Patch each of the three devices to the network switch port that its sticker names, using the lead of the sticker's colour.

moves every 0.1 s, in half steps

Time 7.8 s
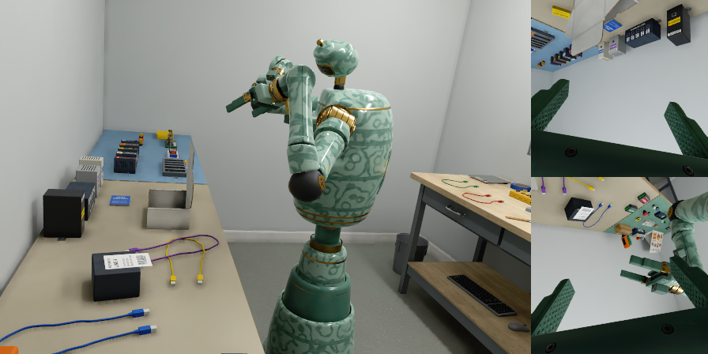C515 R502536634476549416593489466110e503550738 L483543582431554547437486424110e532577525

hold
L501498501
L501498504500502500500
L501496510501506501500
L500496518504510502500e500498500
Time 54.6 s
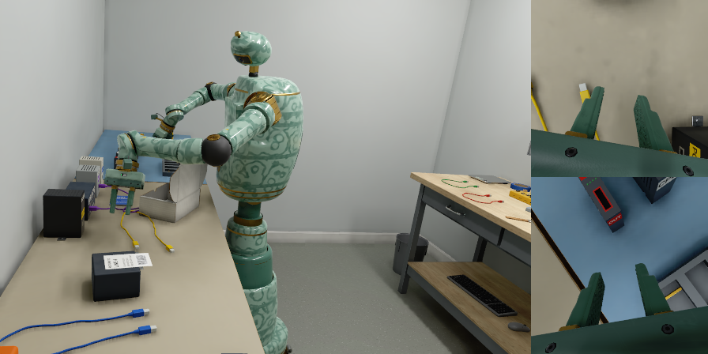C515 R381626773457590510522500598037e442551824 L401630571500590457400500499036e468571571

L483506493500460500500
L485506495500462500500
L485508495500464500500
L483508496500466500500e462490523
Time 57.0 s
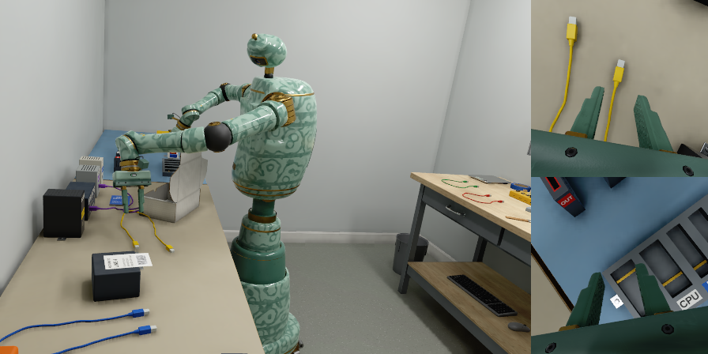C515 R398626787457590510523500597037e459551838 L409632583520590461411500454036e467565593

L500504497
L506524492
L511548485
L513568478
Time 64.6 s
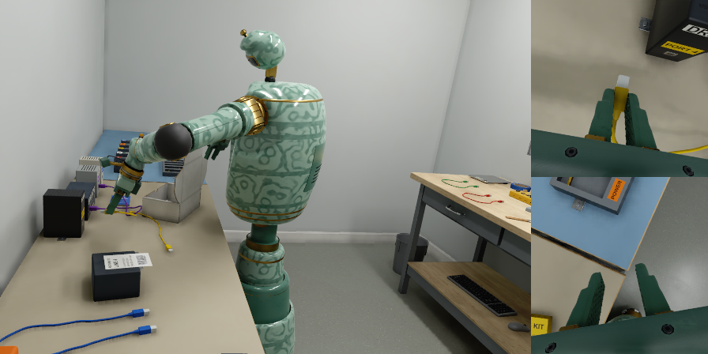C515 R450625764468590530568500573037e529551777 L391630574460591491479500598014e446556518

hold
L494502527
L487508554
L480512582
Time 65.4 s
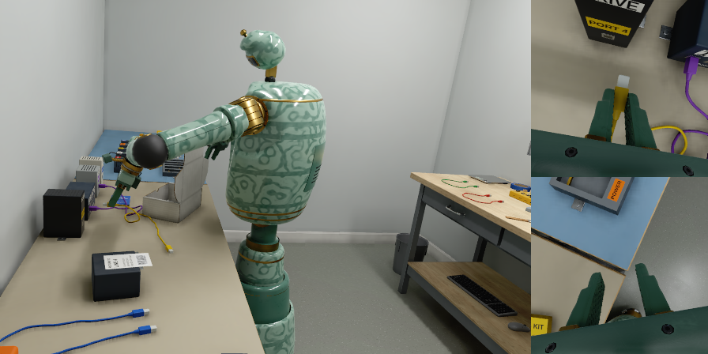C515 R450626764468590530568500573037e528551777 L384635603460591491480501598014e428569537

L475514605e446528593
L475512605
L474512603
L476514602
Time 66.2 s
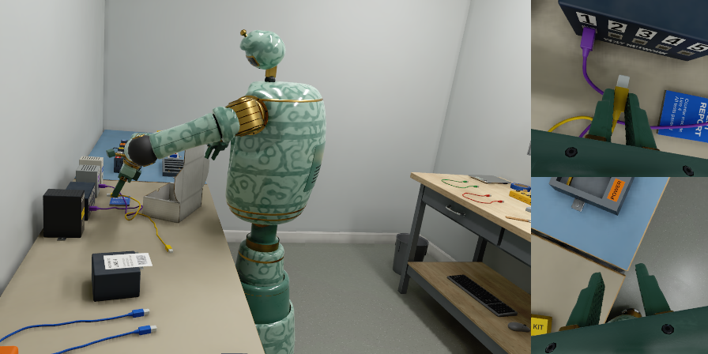C515 R450626764468590530568500573037e528551777 L376640639459591491481501598014e415577574

hold
hold
hold
hold
hold
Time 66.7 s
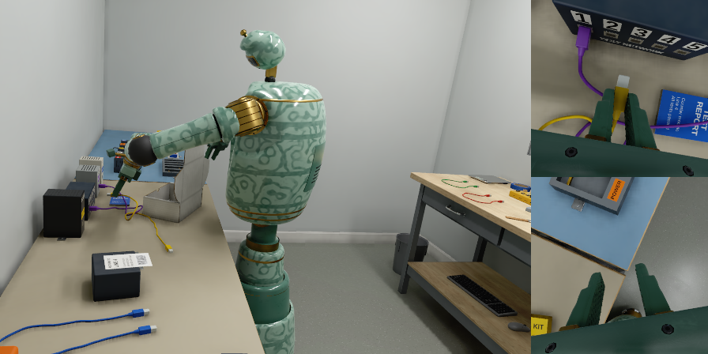C515 R450626764468590530568500573037e529551777 L376640641459591492481500598014e415578576

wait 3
L499502501
L485510516
L471518534499500499500
L463522543
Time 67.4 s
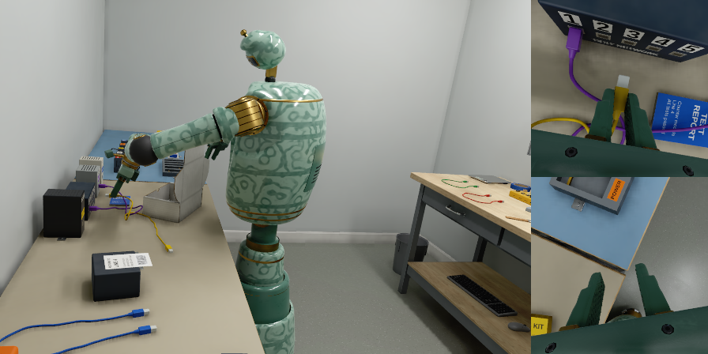C515 R450625764468590530568500573037e529551777 L373642644460591491481501598014e415579580

L459524542
L459526526
L461524508
L469516498
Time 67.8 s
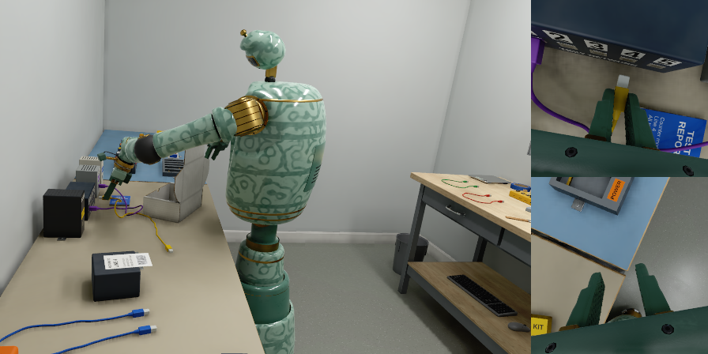C515 R450626764468590530568500573037e529551777 L365647649460591491481502598014e416580590

L475506496500500500500
L480500496
L483498496
L483498496
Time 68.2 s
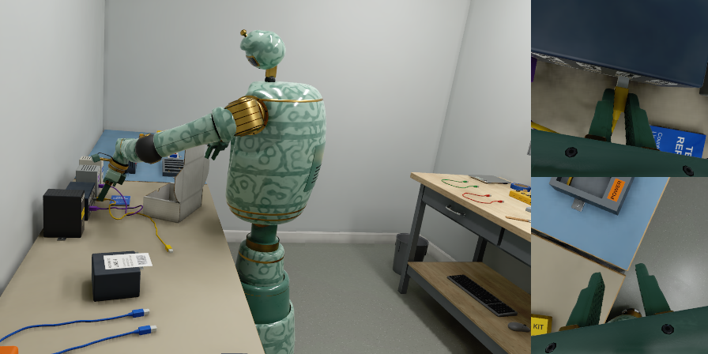C515 R450626764468590530568500573037e529551777 L360648649461592491481502598014e416580593

L480498496
hold
L485500498
L492500500
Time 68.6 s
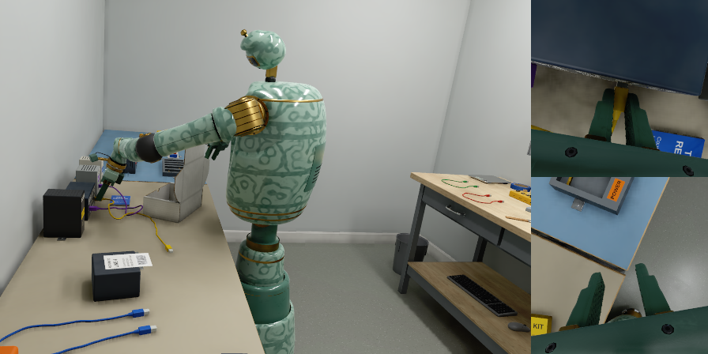C515 R450625764468590530568500573037e529551777 L359648648461592491480502598014e416579594

hold
L490500498
L485500498
L478500496501500504500
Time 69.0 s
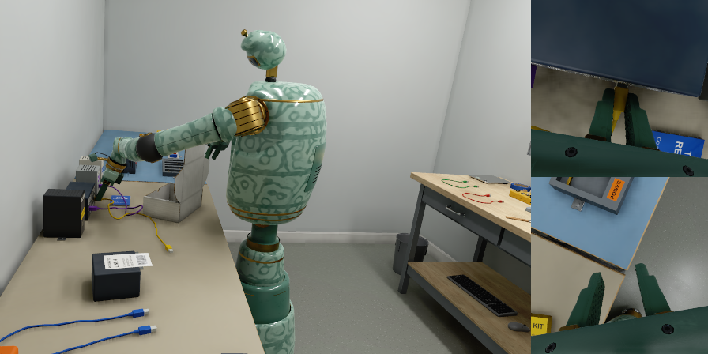C515 R450625764467590530568500573037e529551777 L359648648462592491481502598014e416579594

L472502496500500506500
L468502494
L475502496500500506500
L475502496
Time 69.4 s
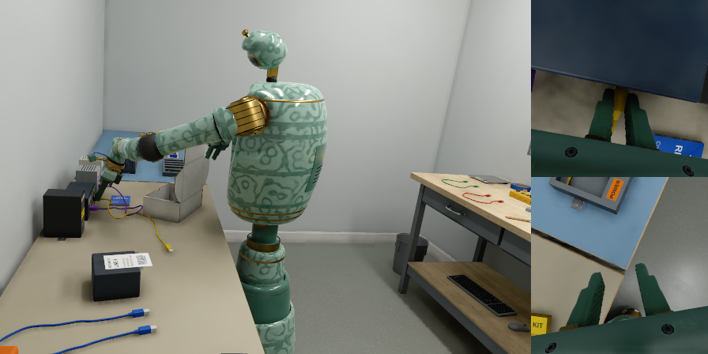C515 R451625764467590530568500573037e529551777 L357648648461592490480502598014e416579595

hold
hold
L490500498501500504500e496494493
L504500502
L505500503501500501500
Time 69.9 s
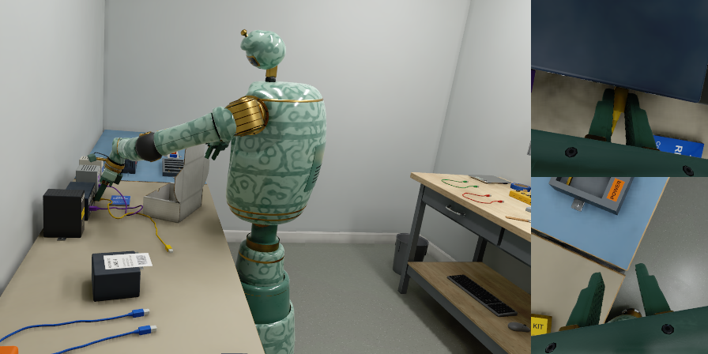C515 R450626764468590530568500573037e529551777 L357648648461592491480502598014e416579593

L505500503
hold
hold
L503500503
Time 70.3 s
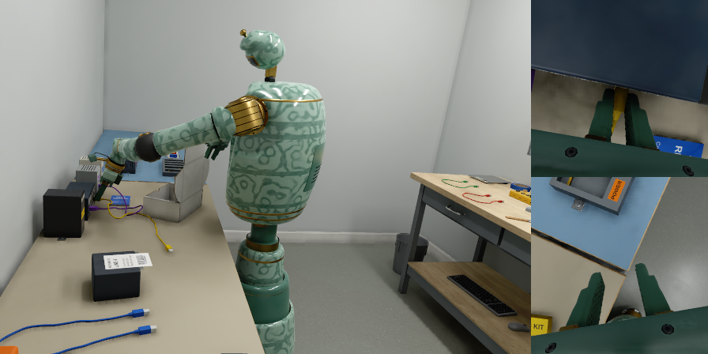C515 R450626764468590530568500573037e528551777 L357648648460591491480501598014e416579593

L501500501500502500512
hold
hold
hold
L503494500
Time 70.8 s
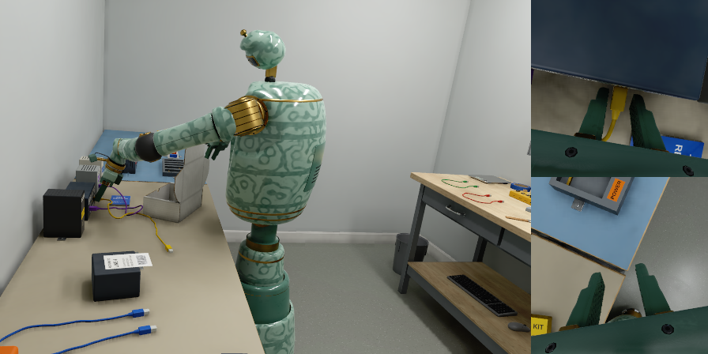C515 R450626764468590530568500573037e529551777 L358649648460591491481501598026e416579594

L513470502500498500500
L524448506500496500503
L532442506500484500500
L536450508500472500505
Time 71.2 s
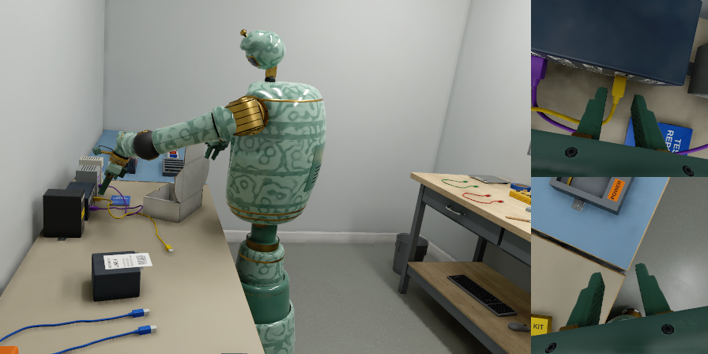C515 R450626764468590530568500573037e529551777 L362640649460591489476501597029e415576591

L529470506499466501500
L521492505499464501500
L518504505499462501500
L517506504497462503503
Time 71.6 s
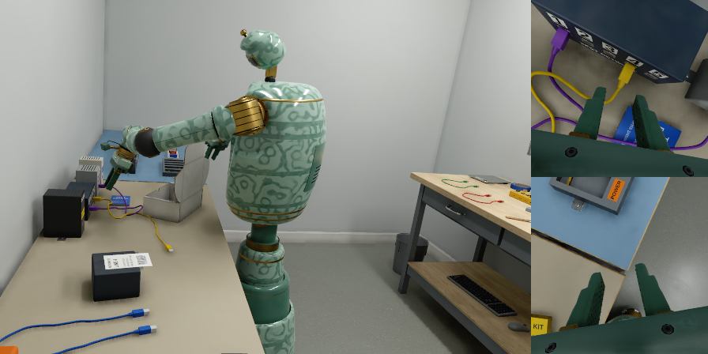C515 R450626764468590530568500573037e529551777 L367637650463591479453501588032e415576596

L517506504497462503500
L517506504500462503500
L515506505500464503500
L515508505499464501500
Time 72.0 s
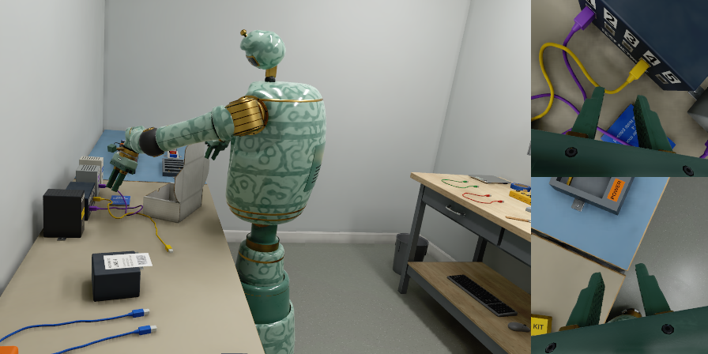C515 R450626764468590530568500573037e528551777 L370638651468589469431501572035e417576603

L517508504499464501500e508494539
L517506504497464503500
L514504504499470501500
L511502503499478501500
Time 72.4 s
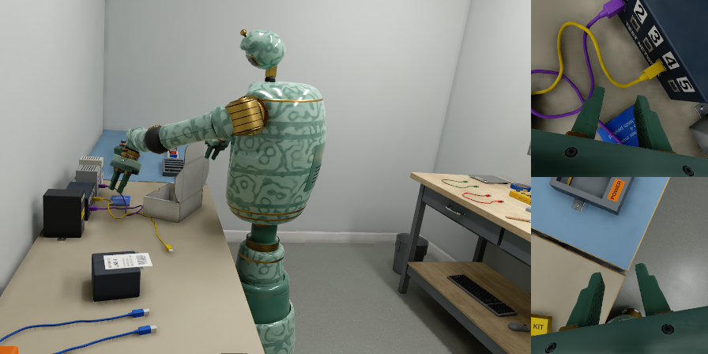C515 R450626764468590530568500573037e528551777 L373640652476588460415500553035e419576611

L507500502500488500500
L503500500
hold
hold
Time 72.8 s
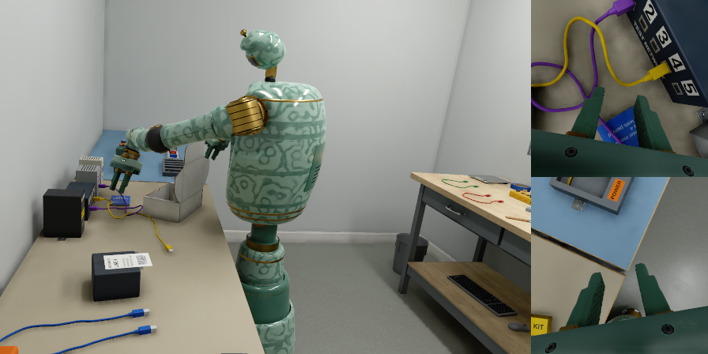C515 R450626764468590530568500573037e528551777 L374640652478588459412500548035e420576613

B500499502
B499496509
B498493518
B497489528
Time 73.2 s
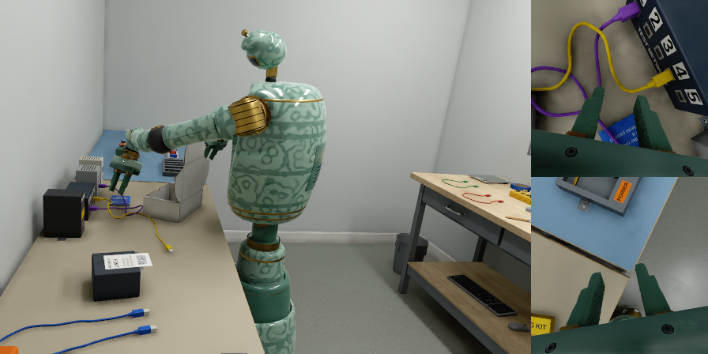C515 R447626763467590529566500576037e526551779 L374640649479588458411500545035e421576612

B497484538
B496480547
B495477555
B494474562
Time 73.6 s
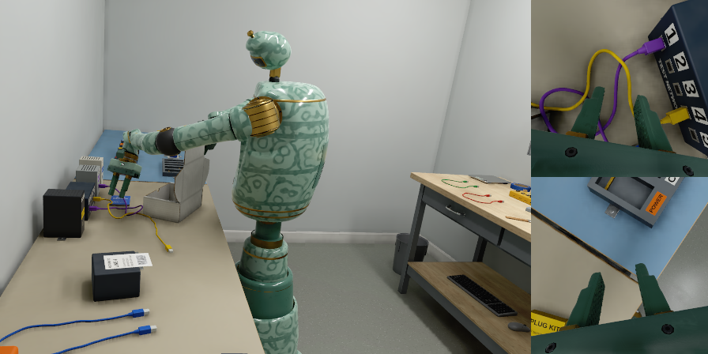C515 R436626760463590525556500583037e511551786 L378640639484588456406501534035e429576607

B494471568
B494469574
B494467579
B494466582
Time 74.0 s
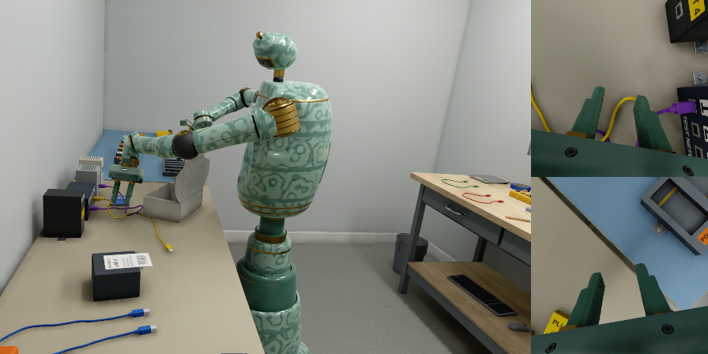C515 R416626751459590515535500594037e486551793 L388640619495588454401500511035e444576601

B494465584
B494465584
B494465584
B494465583
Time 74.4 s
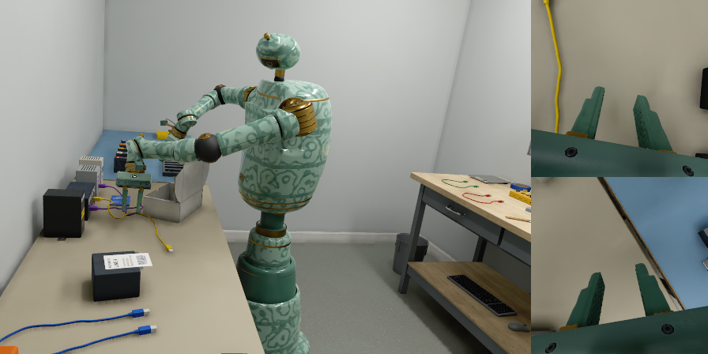C515 R400626739456590506514500599037e456551795 L401640604505589454401500490035e461576598

B494466580
B494468576
B494471571
B494473565
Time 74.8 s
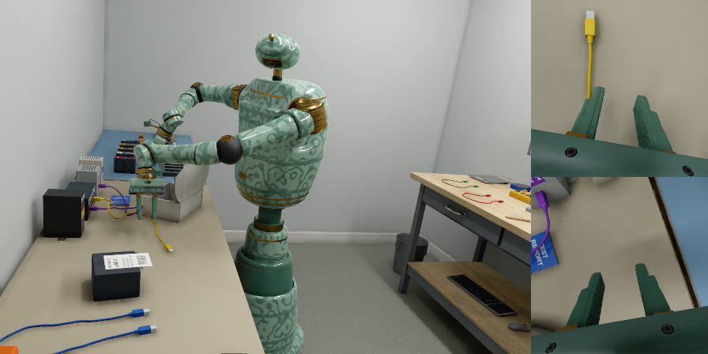C515 R386626723456590496492500600037e429551790 L417640592515588456405500468035e478576599

B495476558
B496479550
B496483541
B497487532
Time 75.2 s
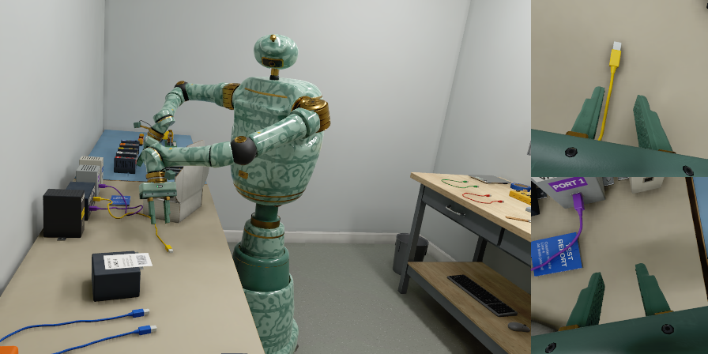C515 R379626711457590490477500597037e412551783 L430640585522588459411500454035e488576602

B498491523
B499494513
hold
hold
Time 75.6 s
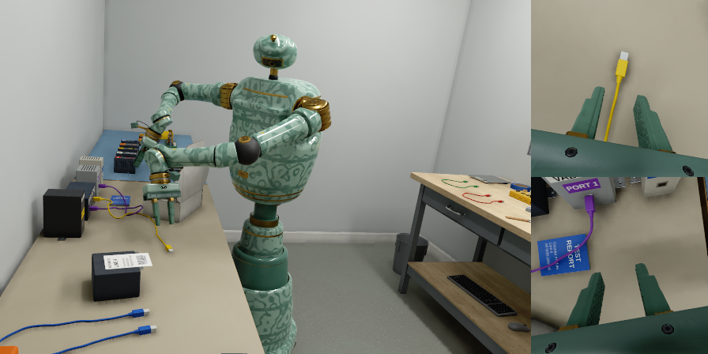C515 R377626707458590488472500596037e406551781 L433640584524588460413500450035e491576603

hold
hold
hold
hold
L508516488
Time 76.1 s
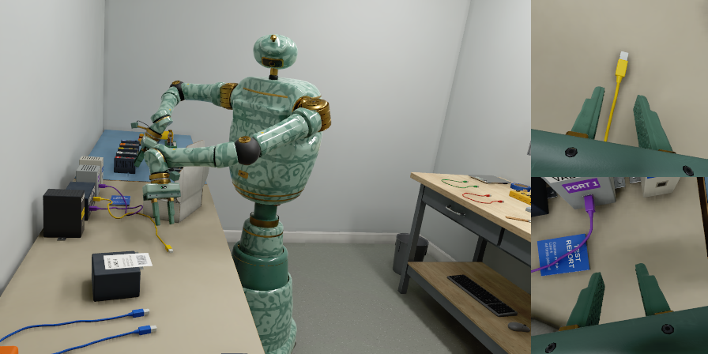C515 R378626707458590488473500596037e407551781 L433640584524588460413500450035e491576603

L516532475
L523546466
L523548463499500501500
L519544470
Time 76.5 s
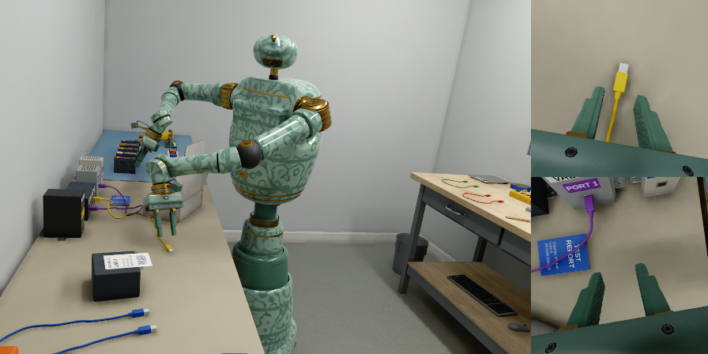C515 R378626707458590488472500596037e407551781 L437649578524588460413500450035e494579602

L513536478
L508528485
L506522489
L506512495
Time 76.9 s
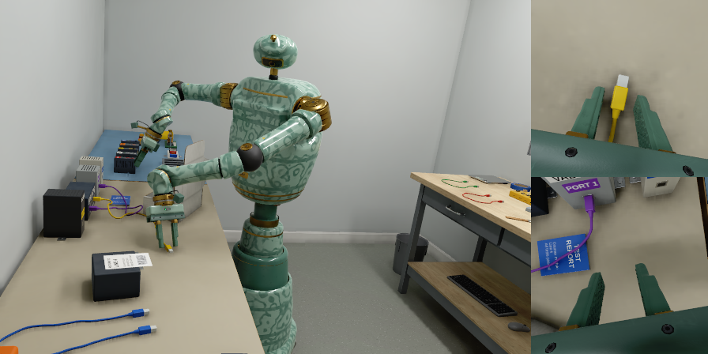C515 R378626707458590488473500596037e407551781 L439655574524588459413500450035e494581603

L503504497
hold
hold
hold
hold
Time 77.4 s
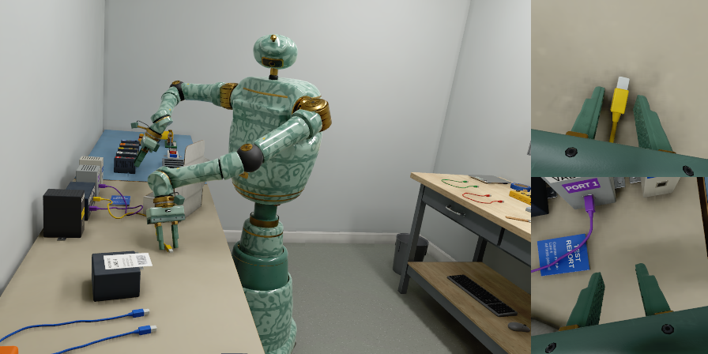C515 R378626707458590488473500596037e407551781 L440656574523588459413500450035e494581603

L500498500500500500465
hold
hold
hold
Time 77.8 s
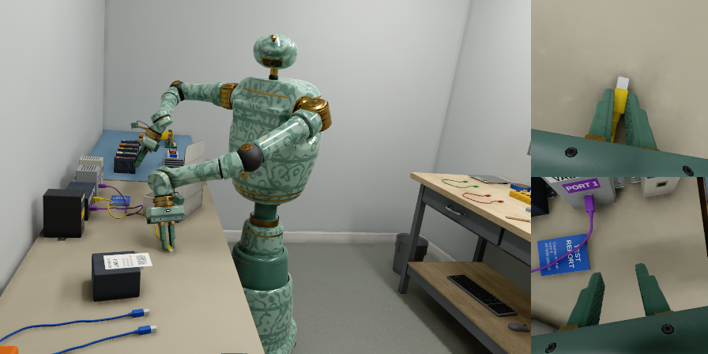C515 R378626707458590488472500596037e407551781 L440656574523588459413500450014e494581603

L500484503
L498456507
L498424510
L498404510500502500500e515464460
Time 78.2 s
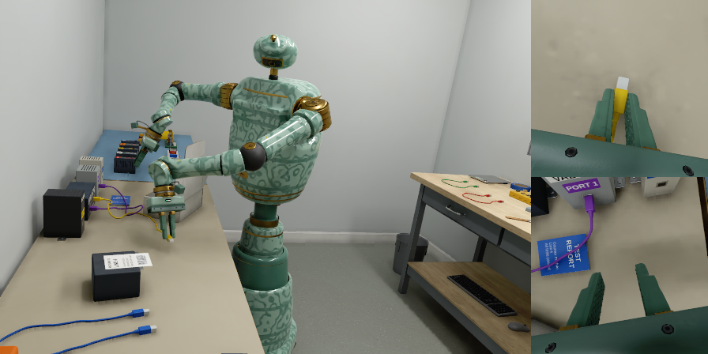C515 R378626707458590488472500596037e407551781 L439645575523588459413499451014e496579599

L500392508500508500500e515456457
L504390504500514497500e518454457
L510398499500522497500
L516416494501530499500
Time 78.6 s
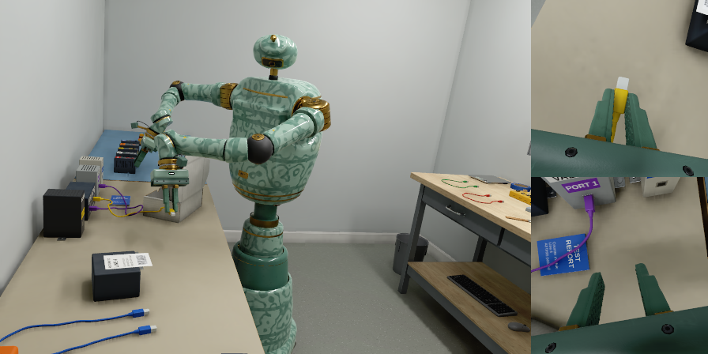C515 R378626707458590488472500596037e407551781 L439626576518588457409499459014e500570590

L522438491501536499500
L525460489500538500500
L525480489499538499500
L526492490499536499500
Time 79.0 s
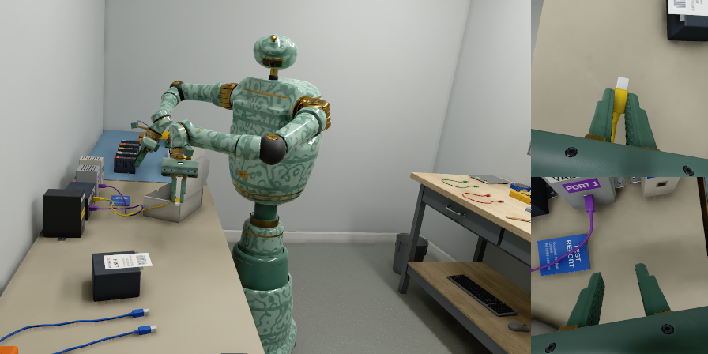C515 R378626707458590488472500596037e407551781 L444616573505588454401500488014e510568581

L526498490501536499500
L526502487500538500500
L525510489500538500500
L525520492500538500500
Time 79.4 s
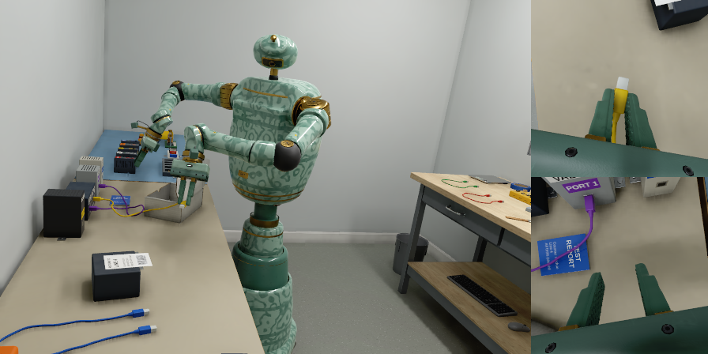C515 R378626707458590488472500596037e407551781 L449618571493589454401500515014e521571577

L523528493500534500500
L517532493500528500500
L512526495500518500500
L506514498500508500500
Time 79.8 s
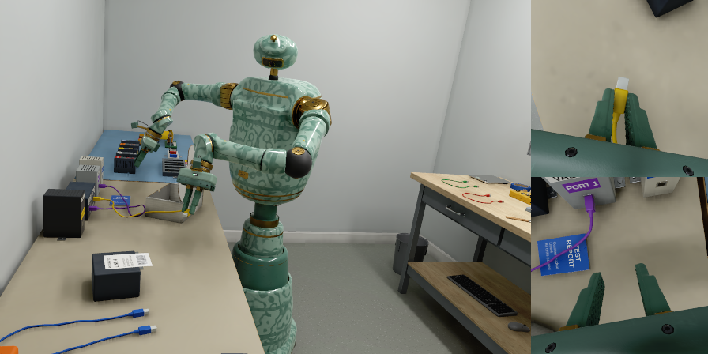C515 R378626707458590488472500596037e407551781 L452624570485589457405500532014e530575575

hold
hold
hold
B500501498
B501505491
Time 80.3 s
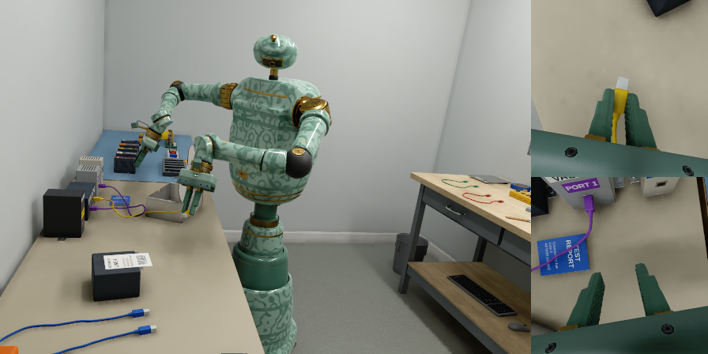C515 R378626707458590488473500596037e407551781 L452624570485589457405500533014e530575575

B502510482
B504516472
B505521462
B507527453
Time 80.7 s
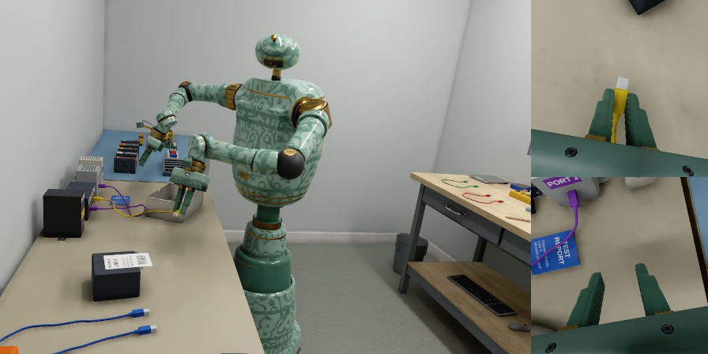C515 R382626713457590492482500598037e416551784 L444624570481589458409500541014e524575569

B508531445
B510535438
B511538431
B512541426
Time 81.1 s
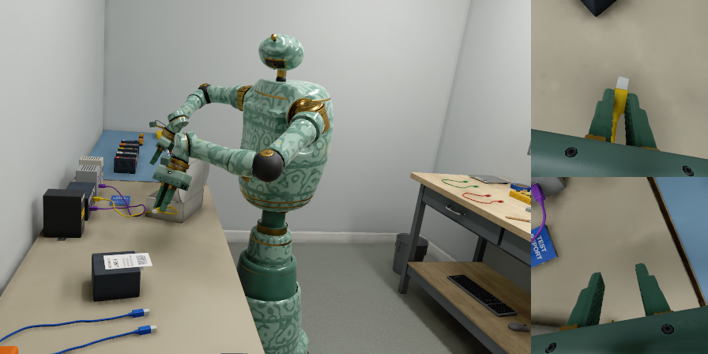C515 R392626722456590499497500600037e438551787 L430624571475589462416500555014e507575557

B512544421
B513546418
B513547416
L500500500 B514547416
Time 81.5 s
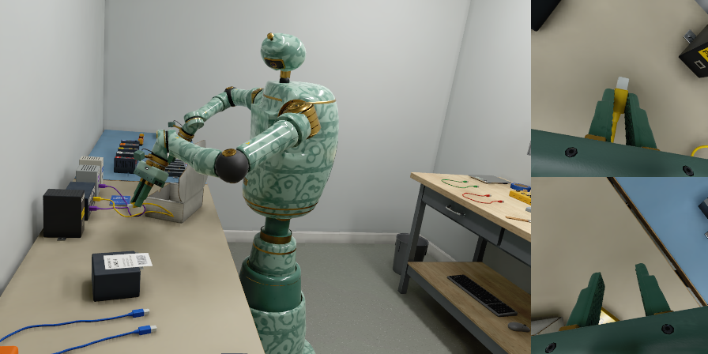C515 R411625734457590510524500597037e469551785 L408624578466589470434500575014e482575545

B514546416
B513546417
B512544420
B512542425
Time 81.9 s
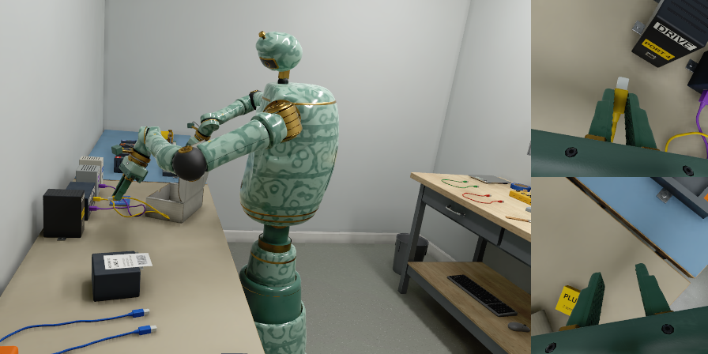C515 R430625741461590520546500589037e499551776 L390624590459589479453500588014e454575540

B511539430
B510536435
B509532442
B507528451
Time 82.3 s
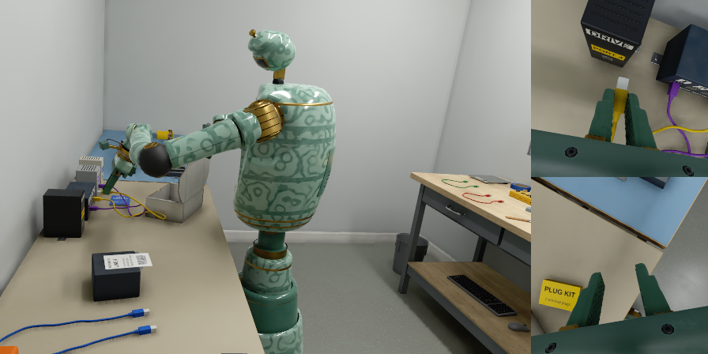C515 R445626742465590527561500579037e520551764 L379624601456589486470500595014e431575541

B505523460
B504518469
B503512478
B502507488
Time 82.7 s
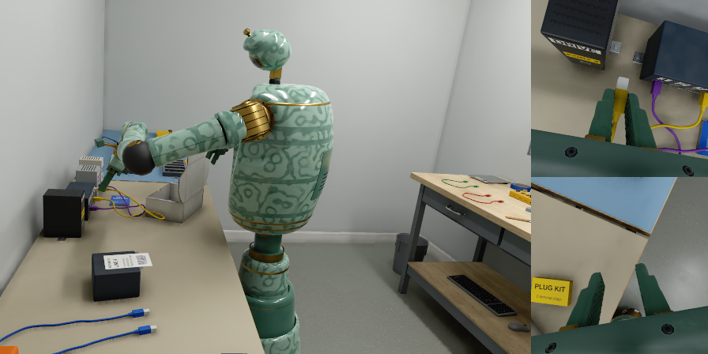C515 R452625742467590530568500574037e530551757 L374624607455589490478500598014e420575543

hold
hold
hold
L508520506
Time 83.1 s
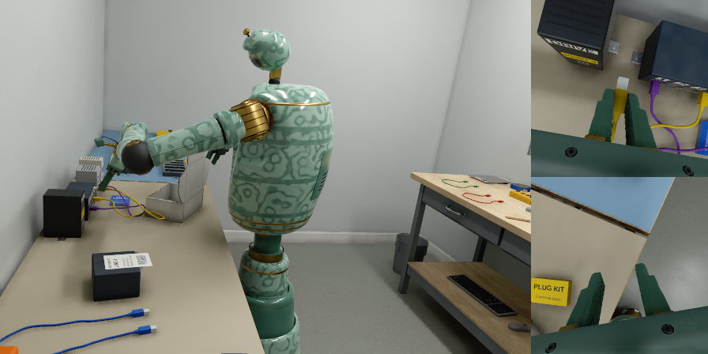C515 R452626742467590530568500574037e531551756 L374624607455589490478500598014e419575543

L515542514
L522560518500502500500
L523564520
L522558518500502500500
